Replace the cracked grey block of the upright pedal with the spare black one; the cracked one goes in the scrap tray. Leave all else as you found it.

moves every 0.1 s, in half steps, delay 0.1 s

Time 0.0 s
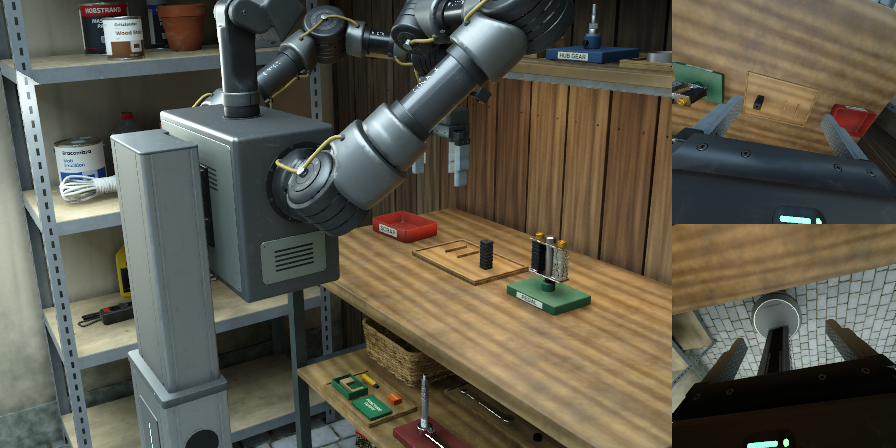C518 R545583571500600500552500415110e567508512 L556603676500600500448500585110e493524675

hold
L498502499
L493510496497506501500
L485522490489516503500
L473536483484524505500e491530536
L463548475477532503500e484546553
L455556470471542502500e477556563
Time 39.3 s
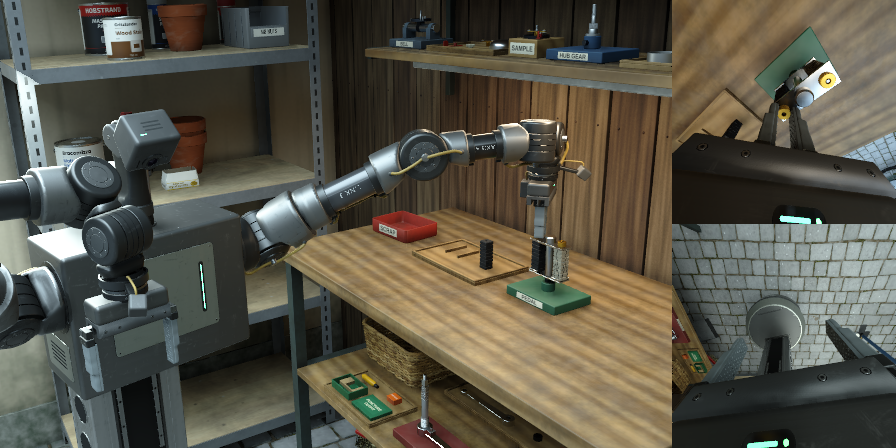C518 R423635493500600500425500434110e369560460 L609635638500600500451500413017e542582620

L499500502500620500500
L500498500500620500500
L499498497500620500500
L498498499500602500476
L500500500500520500500e499498502
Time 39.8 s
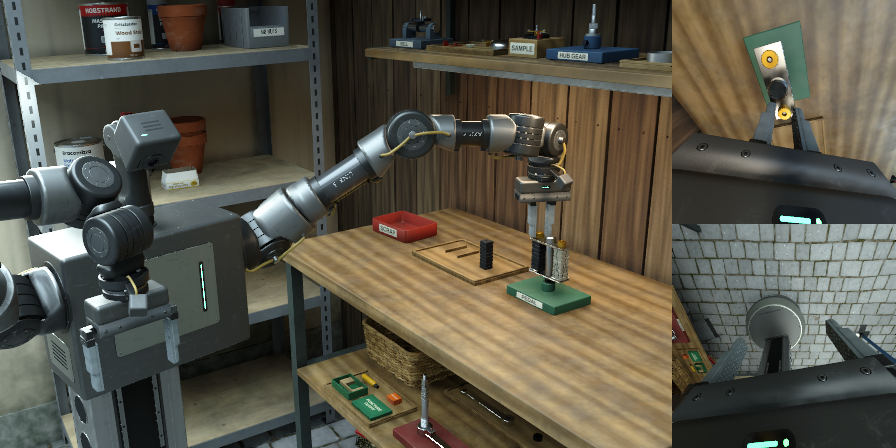C518 R423635493500600500425500434110e368560460 L609635638500600500400500506024e536572625

L500500500500430500500
L500500500500388500500e517526489
L500500500500380500500
L500500500501378498500e523536483
L500500500501378498500
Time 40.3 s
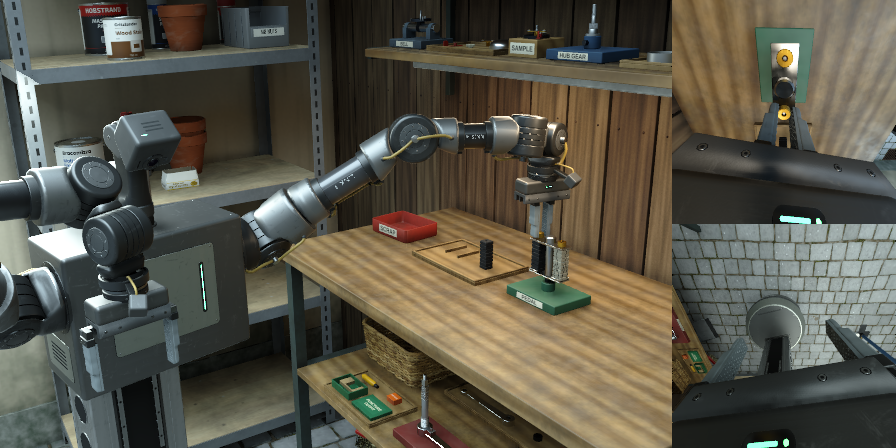C518 R423635493500600500425500434110e368560460 L609635638500600500409500459017e538575623

L500500500500378500500e525544480
L500500500500386500500
L500500500501430498500
L498500499501474498500
hold
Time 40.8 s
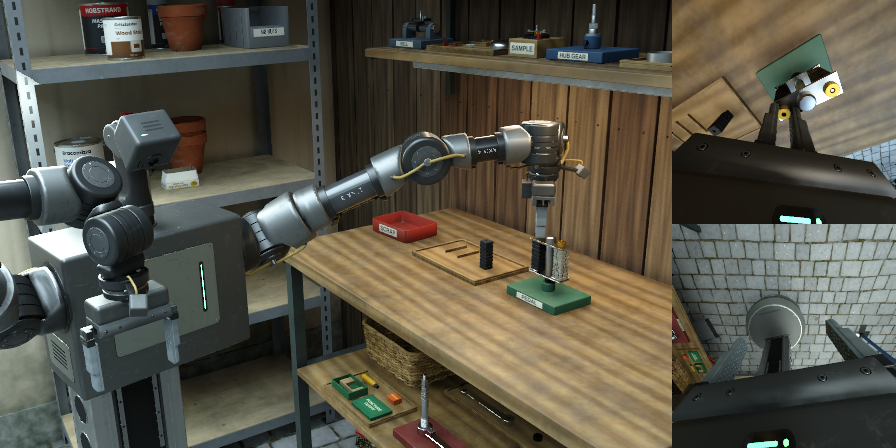C518 R423635493500600500425500434110e368560460 L609635638500600500482500402017e543584619

hold
L499500502500550500510e494490506
L499500502500598500507
L500500500500618500500
L500498500500620500500
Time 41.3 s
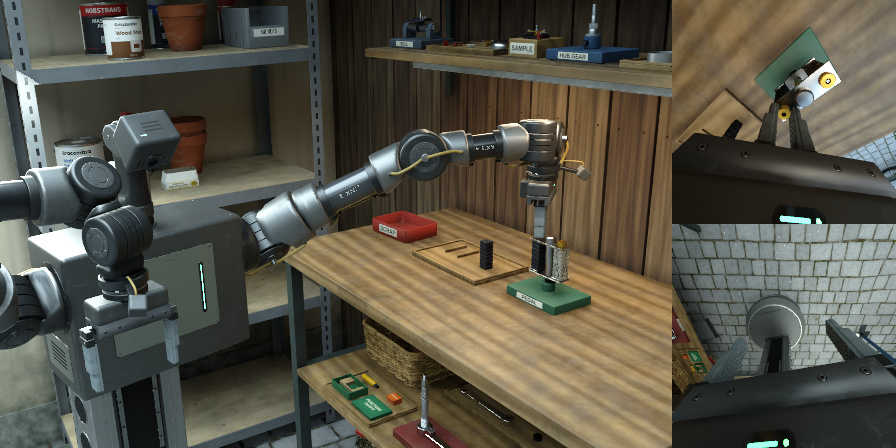C518 R423635493500600500425500434110e368560460 L609635638500600500451500413021e541582620

L500498500500618500500e481466514
L498498499500618500500
L500500500500618500500
L500500500500600500476
L500498500500520500500
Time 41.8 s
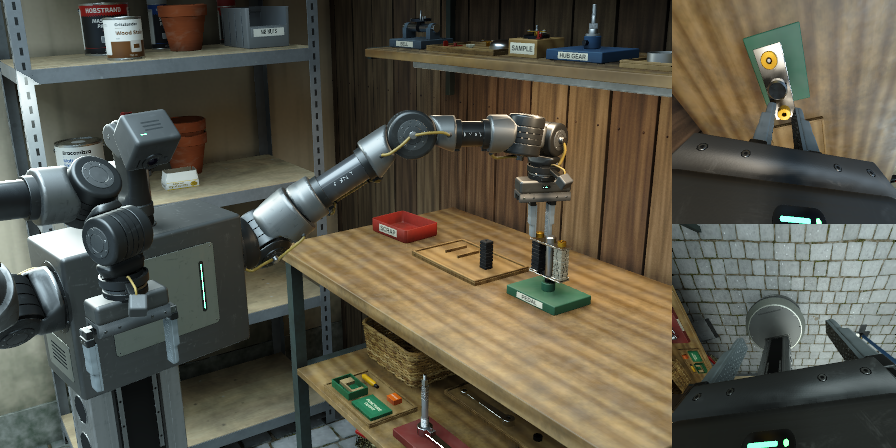C518 R423635493500600500425500434110e369560460 L609635638500600500400500506024e536572625

L502498501500430500500e510516494
L502498501501388498500
L500498500501378498500e521532487
L500498500501378498500
L500498500501380498500
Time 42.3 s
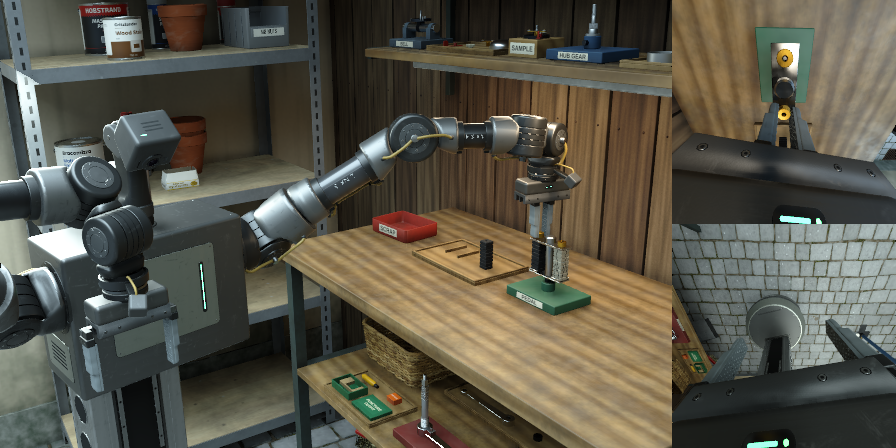C518 R423635493500600500425500434110e368560460 L609635638500600500409500459017e538576623

L500498500499378497500e525546480
L500498500501394498510
L500498500500478500507
L500498500500568500500
L499500502501612498500e479460521
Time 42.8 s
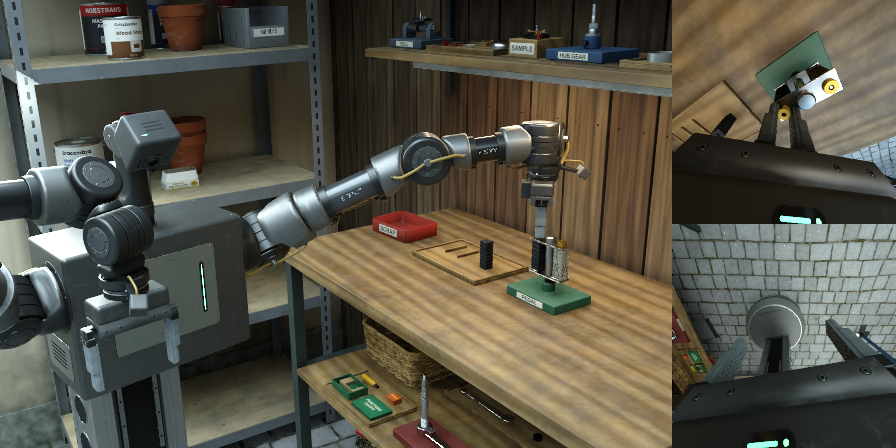C518 R423635493500600500425500434110e368560460 L609635638500600500468500405022e543584619

L500500500501620498500
L501500498500620500500
L500498500500618500500
L500498500500618500500
L498498499500602500476
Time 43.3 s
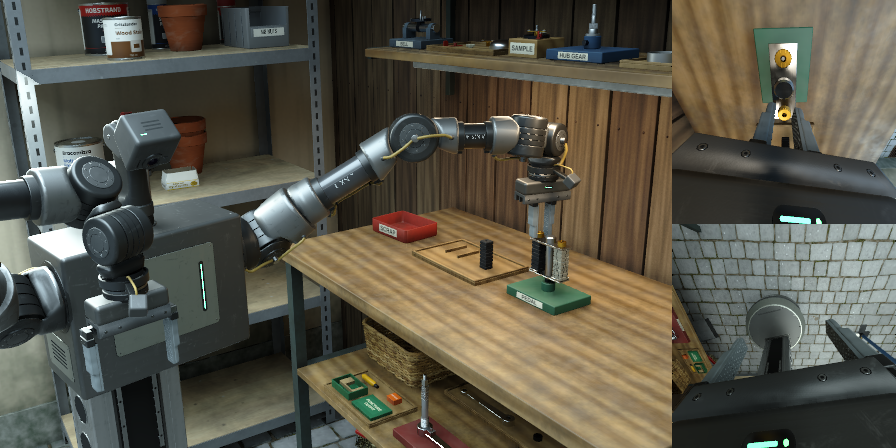C518 R423635493500600500425500434110e369560460 L609635638500600500401500484024e537573624

L500500500500520500500e499500502
L500500500498430499500
L500500500498388499500e518528492
L500500500500380500500
L500500500500376500500
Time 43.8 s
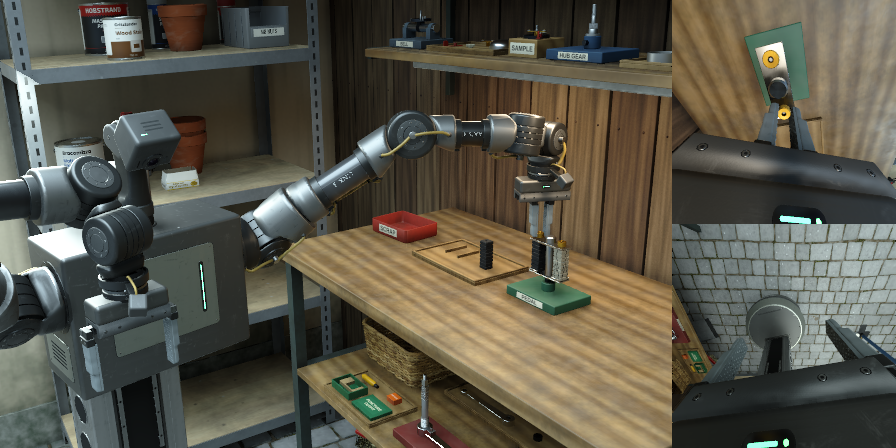C518 R423635493500600500425500434110e368560460 L609635638500600500402500481017e537574624

L500500500500376500500
L500500500500378500500e525546480
L500500500501396498510
L500500500501478498507
L500500500500566500500e490480510
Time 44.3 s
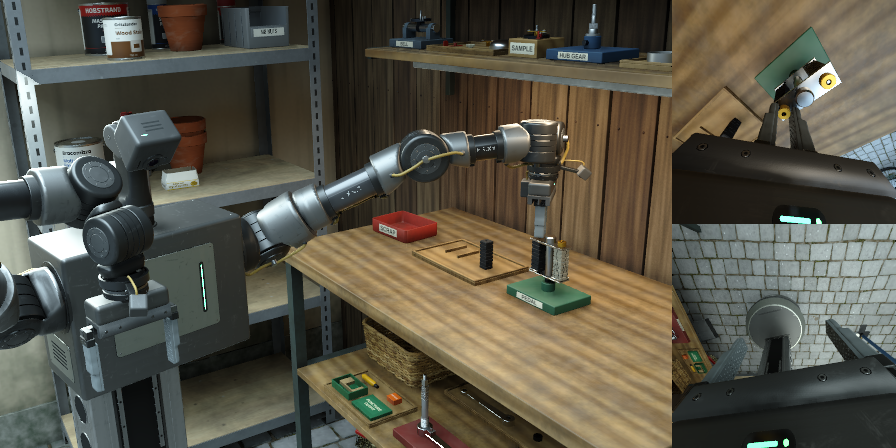C518 R423635493500600500425500434110e368560460 L609635638500600500470500404017e543584619

L499498502500610500500
L500498500500618500500
L500500500500620500500e479464518
L500500500498620499500
L500498500498618499500
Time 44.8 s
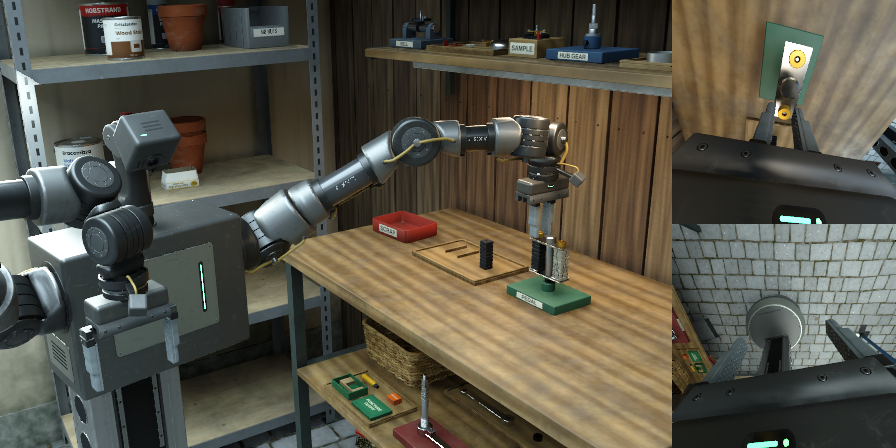C518 R423635493500600500425500434110e368560460 L609635638500600500407500463024e538575623

L498498499500602500476
L498498499501518498500
L500500500500430500500e513518493
L502500501500388500500
L500502500500380500500
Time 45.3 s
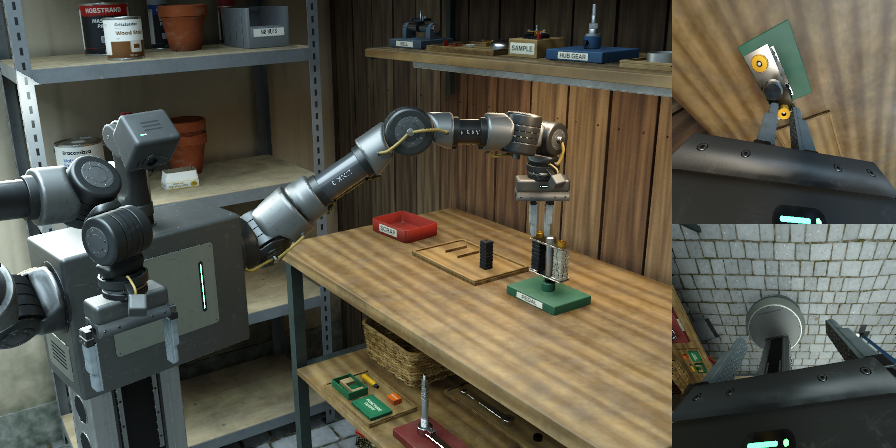C518 R423635493500600500425500434110e368560460 L609634638500600500400500502017e536572625

L500502500500380500500e523538483
L500502500500378500500
L500502500501378498500e525546480
L500502500500396500510
L500502500500478500507
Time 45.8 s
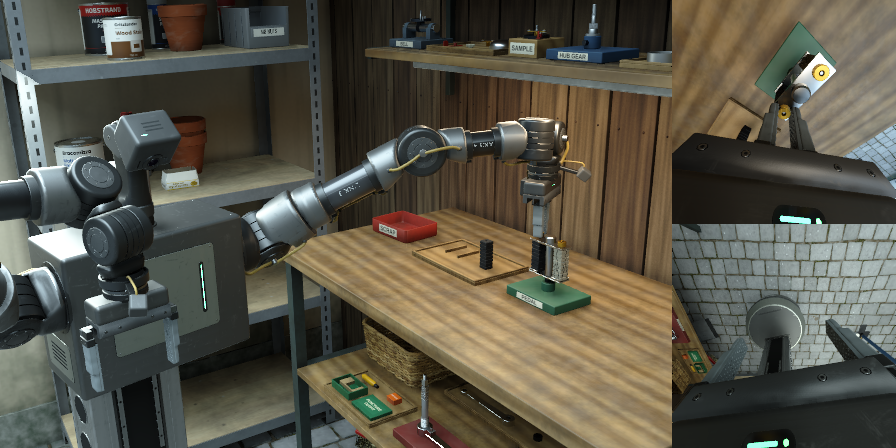C518 R423635493500600500425500434110e368560460 L609634638500600500454500411017e542582620

L500502500501566498500e490478510
L500500500500610500500
L500498500500618500500
L500498500500620500500e477462521
L500498500498618499500
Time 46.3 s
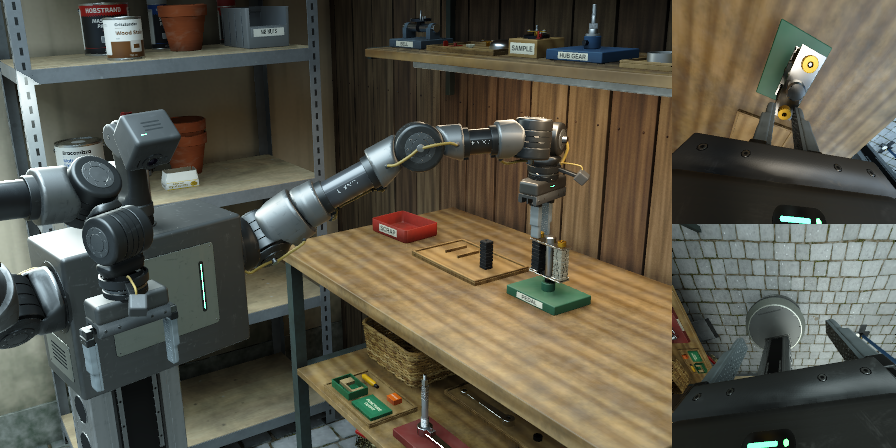C518 R423635493500600500425500434110e369560460 L609635638500600500418500443024e539577622

L500500500500618500500
L500500500500602500476
L500498500500518500500e499498502
L500498500498430499500
L500500500498390499500e517526491
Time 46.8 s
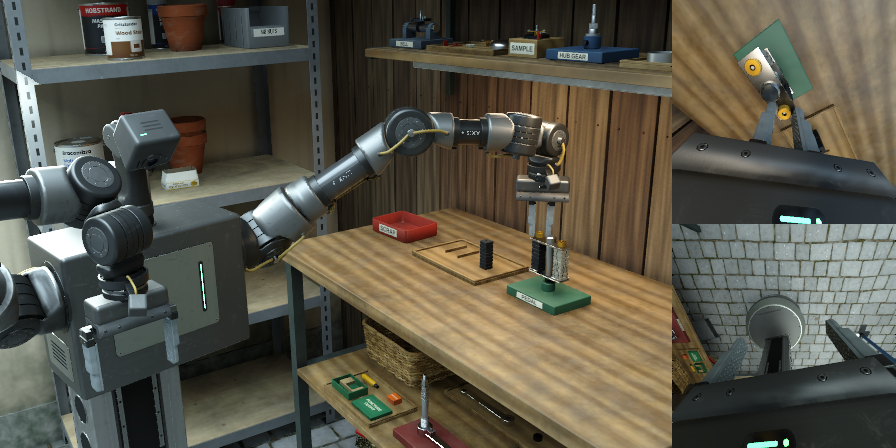C518 R423635493500600500425500434110e369560460 L609635638500600500402500520019e536572625

L500500500500380500500
L500500500500378500500
L500500500501378498500e525542480
L500500500501378498500
L501500498500388500500
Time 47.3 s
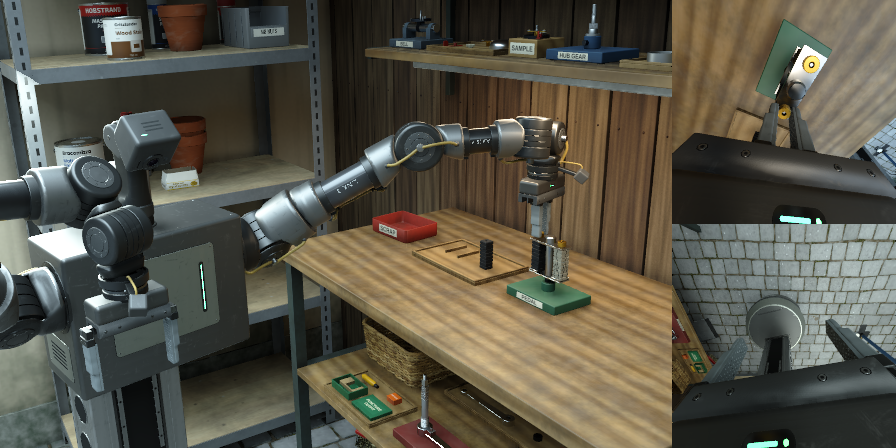C518 R423635493500600500425500434110e368560460 L609634638500600500436500423017e541580621

L501498498499430502500
L500494500500474500500
hold
L500496500
hold
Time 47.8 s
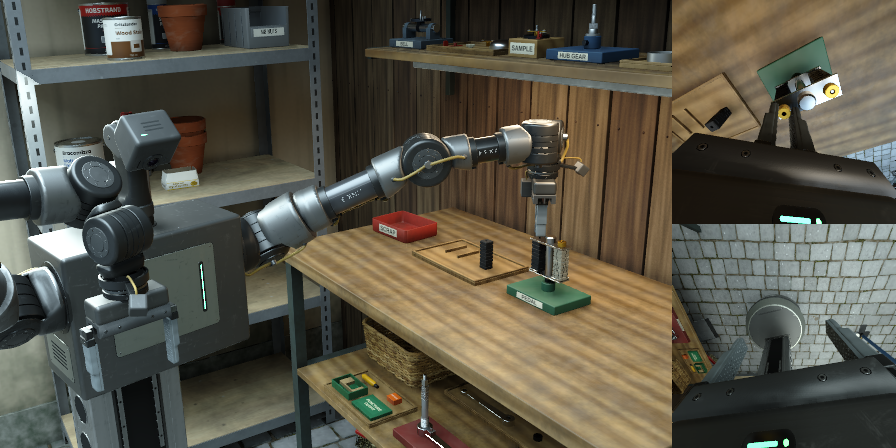C518 R423635493500600500425500434110e368560460 L609634638500600500485500401017e543585618

hold
L500488500
L497478501500502500500
L492480507500508500500
L485488515500516500500e492484510
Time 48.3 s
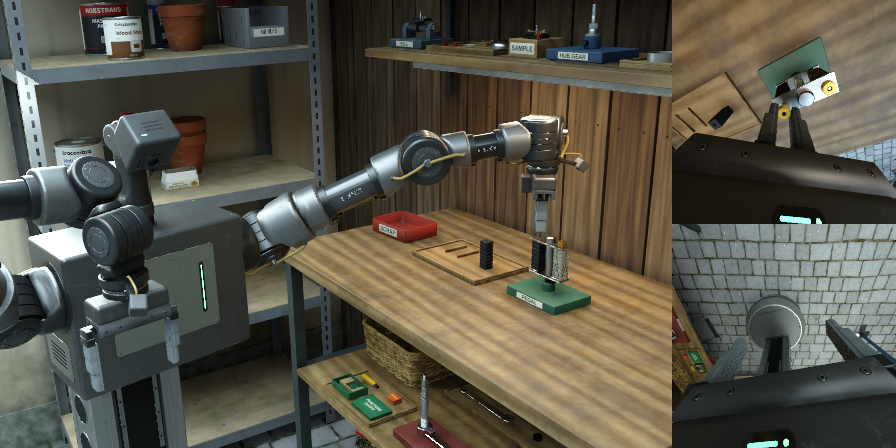C518 R423635493500600500425500434110e368560460 L609631638500600500483500401017e543584618

L477494524500524500500
L468500533500530500500
L463508537500534500500e464448553
L461516538500536500500e458448568
L461524538500536500500e455456576
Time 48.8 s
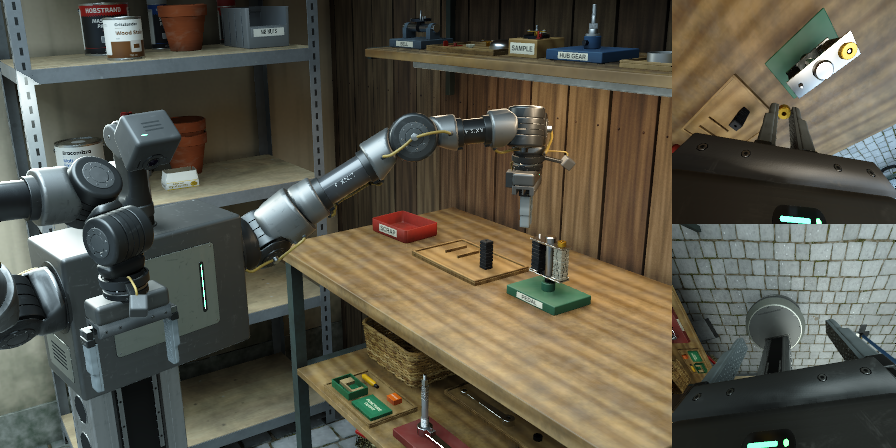C518 R423635493500600500425500434110e369560460 L601631646500600500458500409017e537575626

L463532537500536500500e459470578
L463536537502538501500
L462536536500538500500
L461534538500538500500
L461534538500538500500
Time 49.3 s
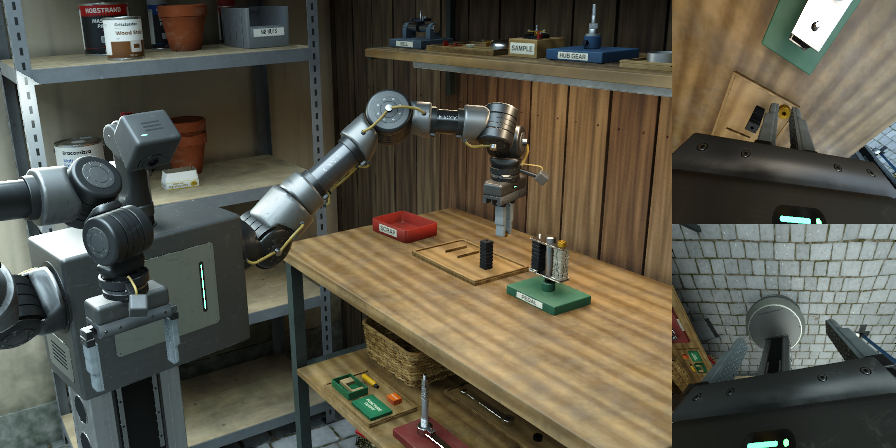C518 R423635493500600500425500434110e368560460 L591640656500600500430500429017e526568647

L465530533500534500500
L471528527500528500500
L480532519502518501500
L489542512502510501500
L497554505
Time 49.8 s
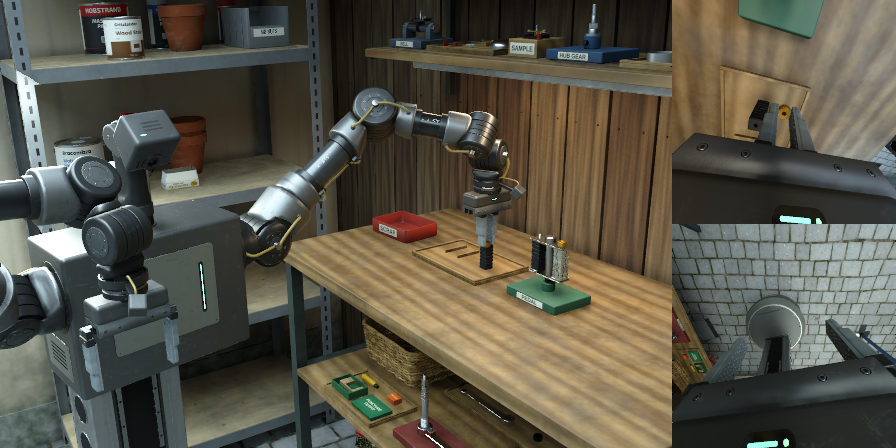C518 R423635493500600500425500434110e368560460 L584649663500600500414500449017e519568660

L499564502
L500562500
L500554500
L500538500
L498524499
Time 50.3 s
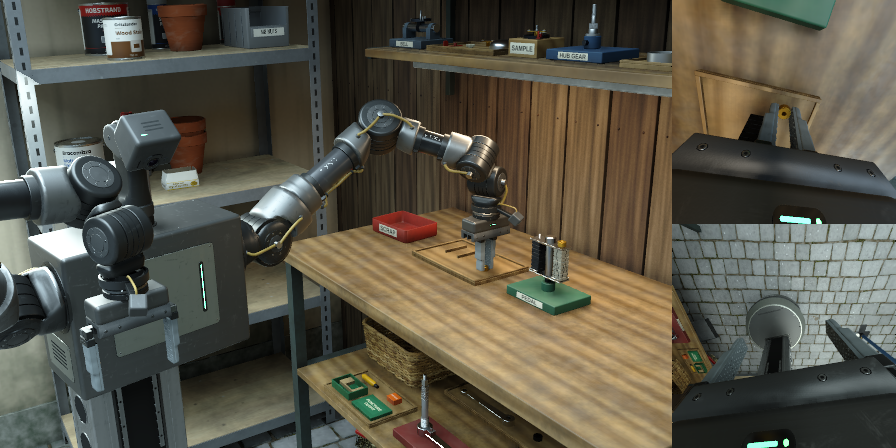C518 R423635493500600500425500434110e368560460 L584665664500600500414500450017e522576665

L498512499
L499504502500500500518
hold
hold
L500500500
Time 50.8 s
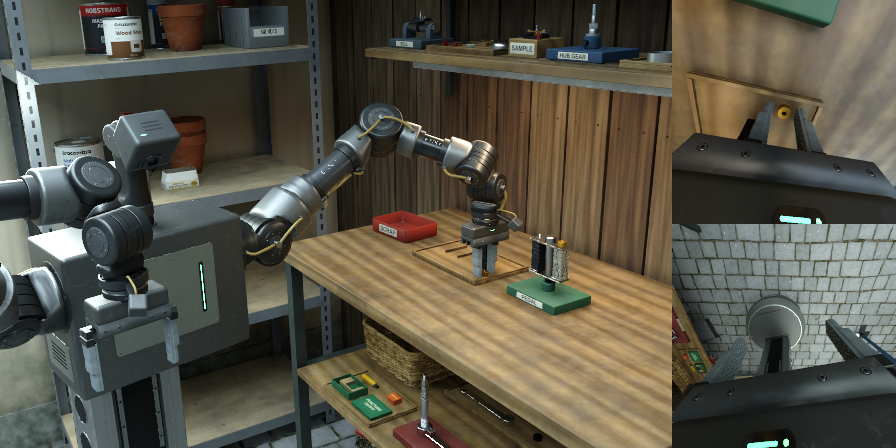C518 R423635493500600500425500434110e368560460 L583667664500600500413500450035e522578667

hold
hold
L500488500
L500474500
L500458500
L498448499
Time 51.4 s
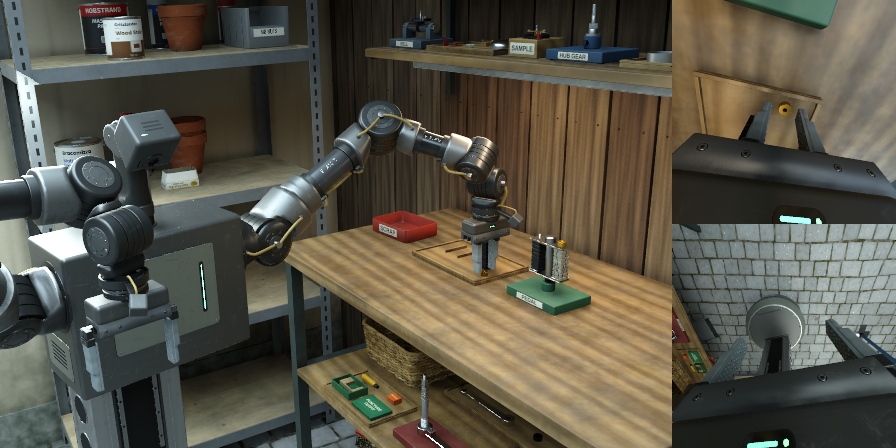C518 R423635493500600500425500434110e368560460 L584664664500600500414500450035e522577666

L498440499
L501440498e494474483
L507446492
L514450483
L528452465
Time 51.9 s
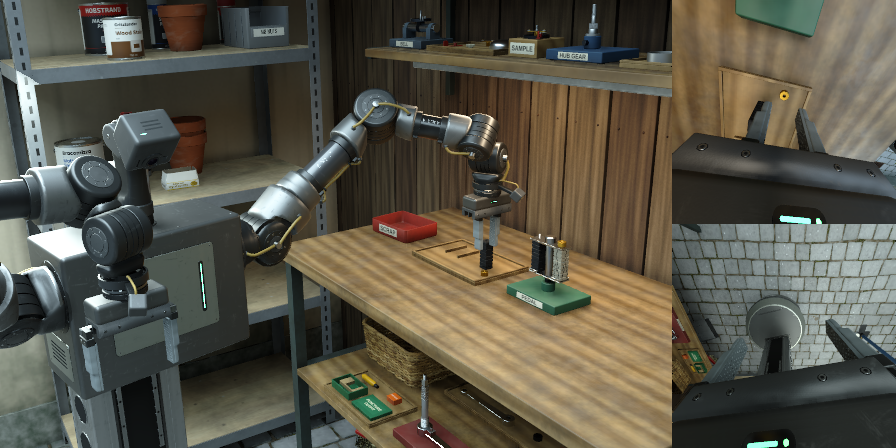C518 R423635493500600500425500434110e369560460 L584649663500600500414500450035e520569661

L543450448
L552448440
L554448436
L558454434
L560460428
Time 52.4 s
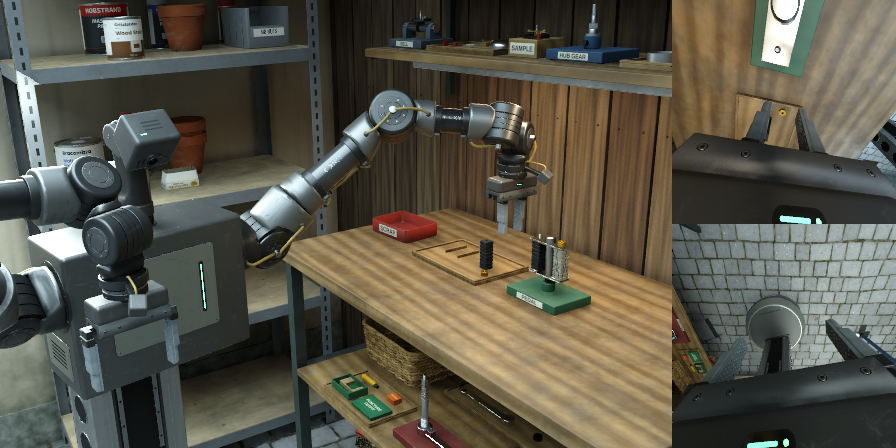C518 R423635493500600500425500434110e369560460 L597635648500600500414500450035e528566640

L561474427
L564486426
L561494431498500499500e546572438
L554498441e539574458
L537498459
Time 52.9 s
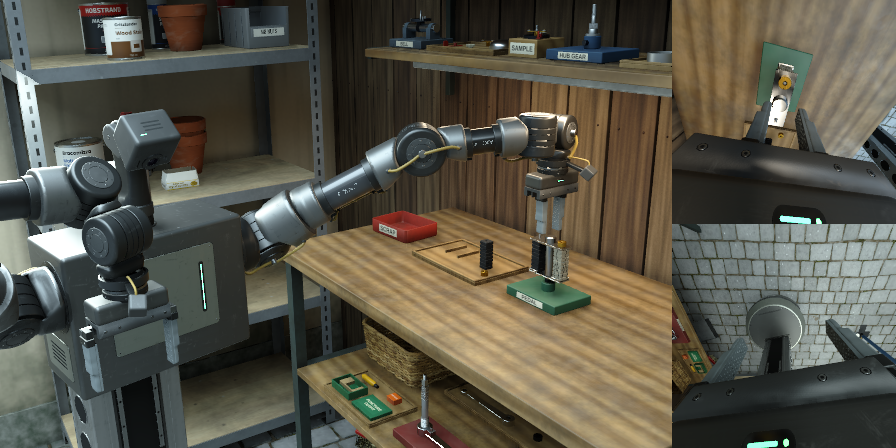C518 R423635493500600500425500434110e368560460 L613630628500600500413500450035e540579616

L523498476
L509498491
L503498499
hold
hold
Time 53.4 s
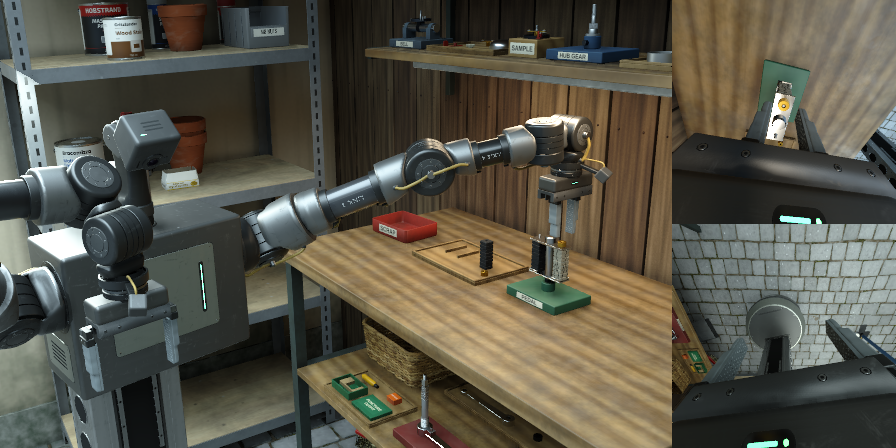C518 R423635493500600500425500434110e368560460 L617629623500600500413500450035e544588613

L500512500
L500522500e496490503
L500526500e495486504
L500522500e495488504
L499514502e498496503
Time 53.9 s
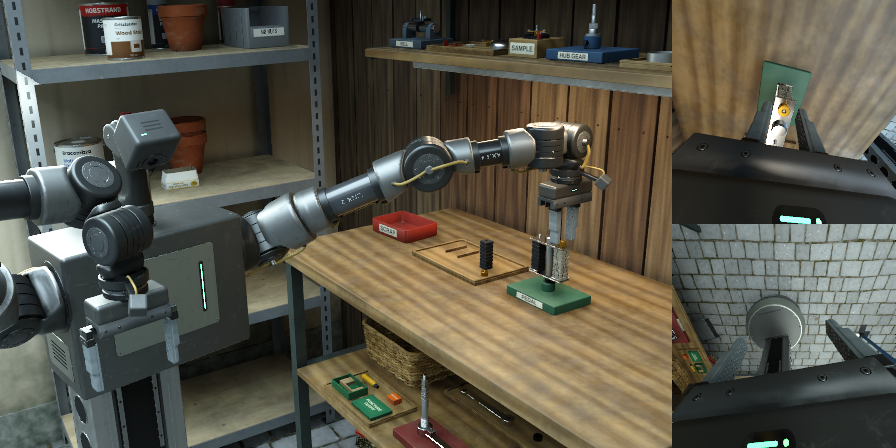C518 R423635493500600500425500434110e369560460 L617634623500600500413500450035e544586613

L500506500e499498502
hold
L500500500
hold
L500500500500500500466
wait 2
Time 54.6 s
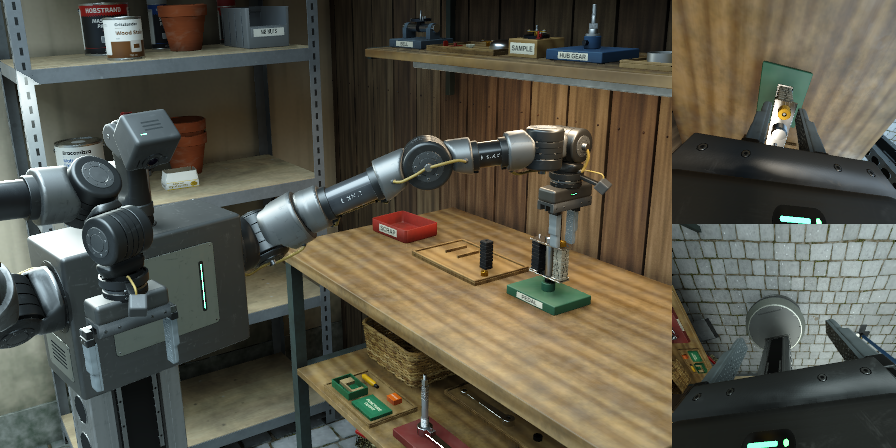C518 R423635493500600500425500434110e369560460 L617635623500600500413500450035e544585614

hold
hold
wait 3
L500498500500452500500
L500498500500402500500e507518492
L500498500500382500500e502508497
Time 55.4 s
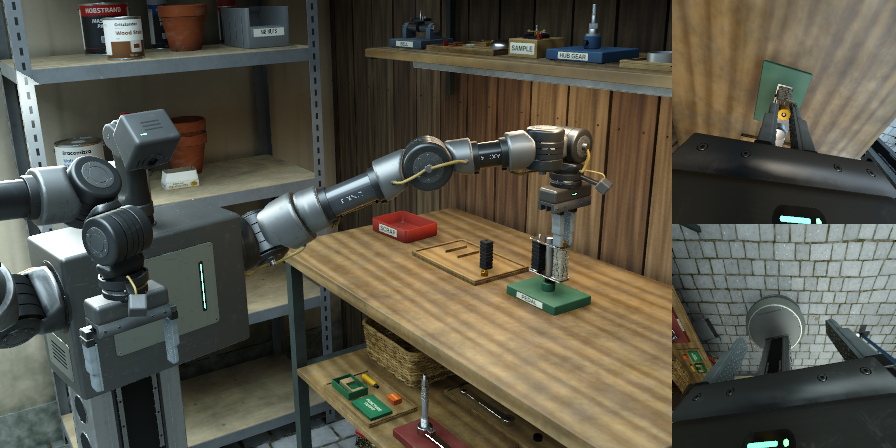C518 R423635493500600500425500434110e369560460 L617636623500600500421500439017e544586613

L500498500500396500510e500500500
L500500500500478500507
L500500500500566500500
L500500500500610500500
L500498500501620498500
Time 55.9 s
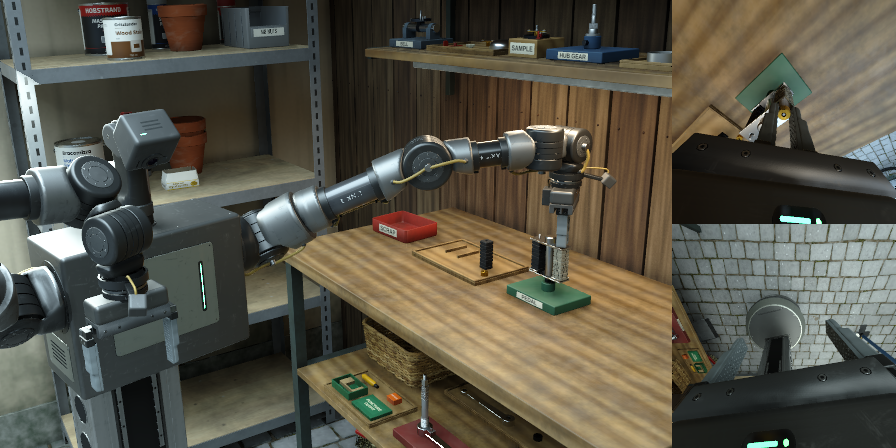C518 R423635493500600500425500434110e369560460 L617636623500600500451500413017e543585614

L500498500501622498500
L500498500500620500500
L500500500502620501500
L499500502500604500476
L500498500500520500500
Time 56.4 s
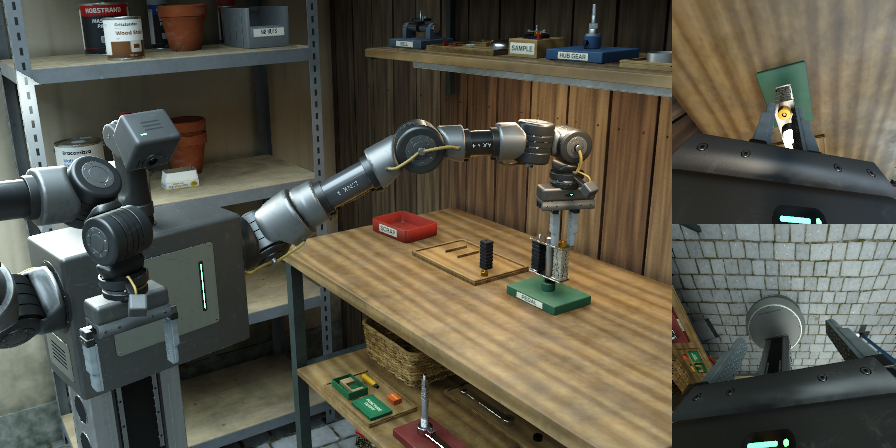C518 R423635493500600500425500434110e369560460 L617636623500600501400500506024e540578618

L502498501500430500500
L502498501500386500500e505514482
L500498500498378499500
L500498500499376497500
L500498500501378498500e516530479
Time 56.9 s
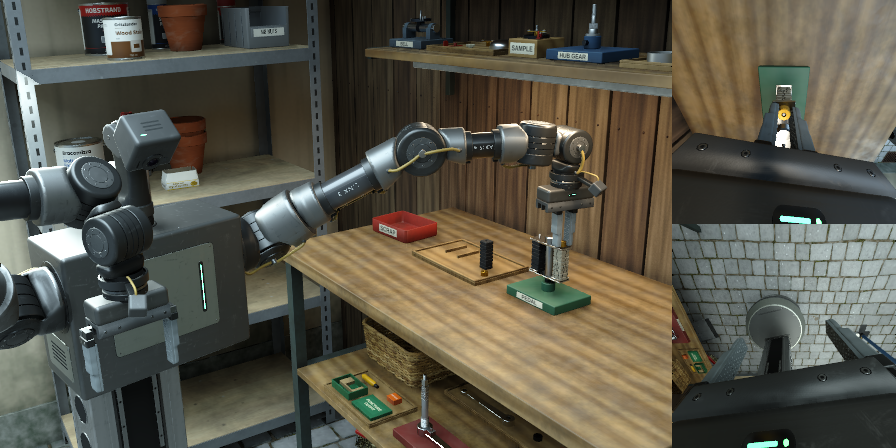C518 R423635493500600500425500434110e368560460 L617636623500600500409500459017e541579617

L500498500500378500500
L500498500500396500510
L500498500500478500508
L500498500500568500500
L500498500500612500500
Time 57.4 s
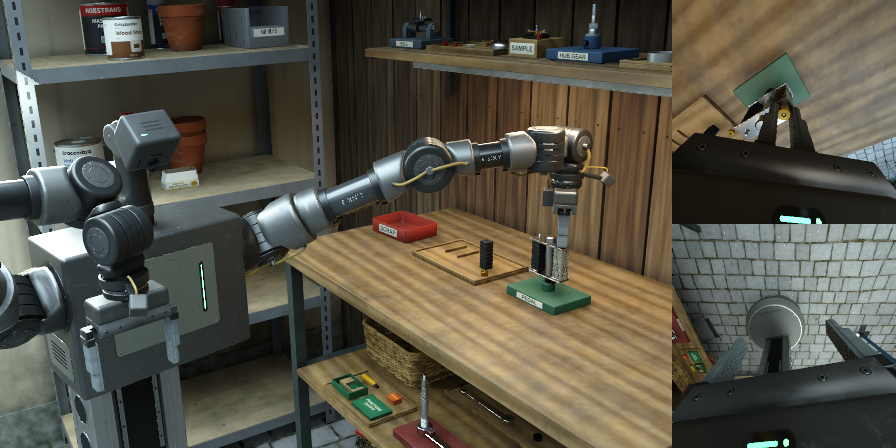C518 R423635493500600500425500434110e369560460 L617636623500600500468500405017e544586613

L500500500500620500500e485470515
L500500500501620498500
L498498499500620500500
L498498499500618500500
L499500502498600499476
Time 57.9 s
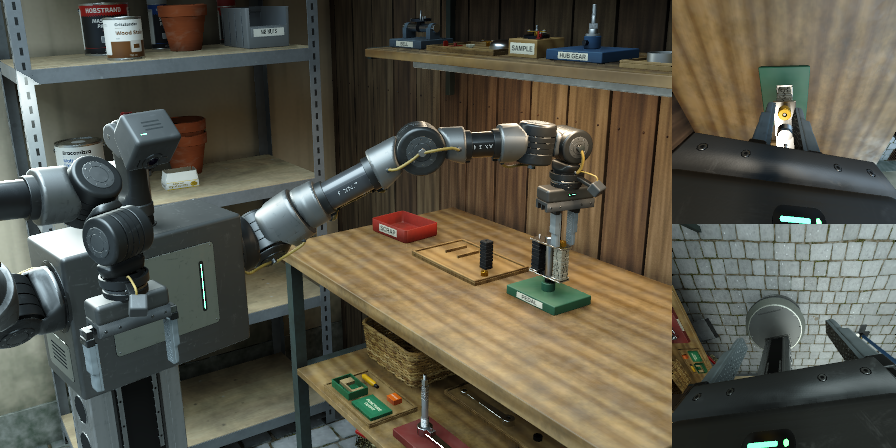C518 R423635493500600500425500434110e369560460 L617635623500600501401500485025e540578618

L500500500498520499500
L500500500500432500500
L501500498500388500500e510516483
L501500498500378500500
L501500498498378499500
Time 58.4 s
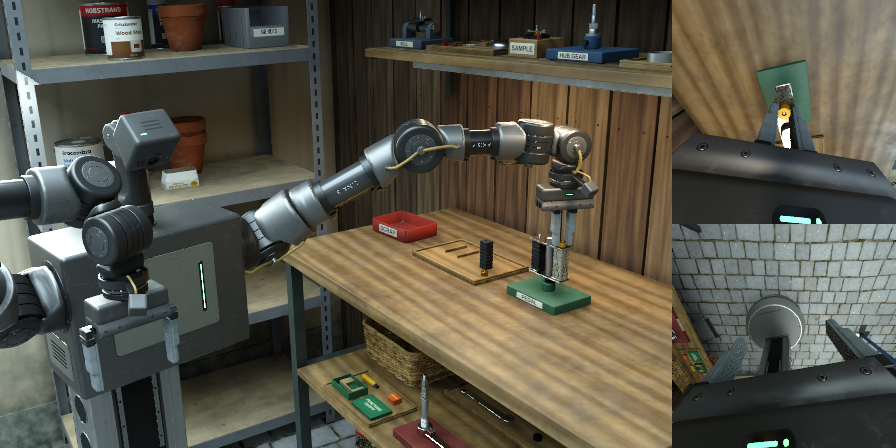C518 R423635493500600500425500434110e369560460 L617635624500600500402500481017e540578618

L501500498498378499500
L501500498500378500500e518540480
L501500498500394500510
L501500498500478500507
L503500499500566500500
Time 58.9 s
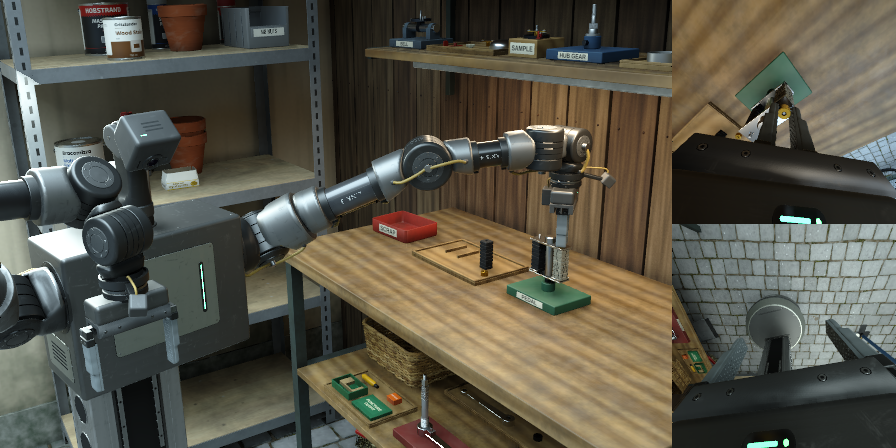C518 R423635493500600500425500434110e368560460 L617635623500600500470500405017e544586613

L502500501500608500500e487470516
L500498500499618497500
L498498499498618499500
L498498499500618500500
L500500500500618500500
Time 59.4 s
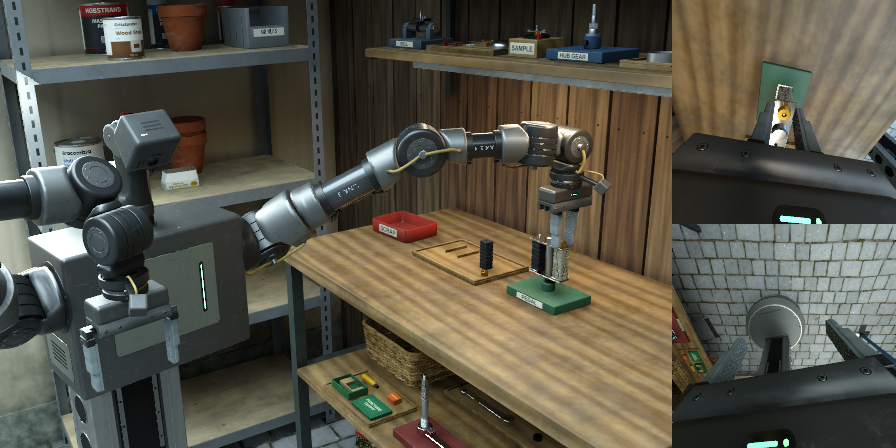C518 R423635493500600500425500434110e369560460 L617635623500600500407500462027e540579617

L500500500500602500476
L500500500498520499500
L502498501498430499500
L502498501500388500500e509514484
L502498501500380500500
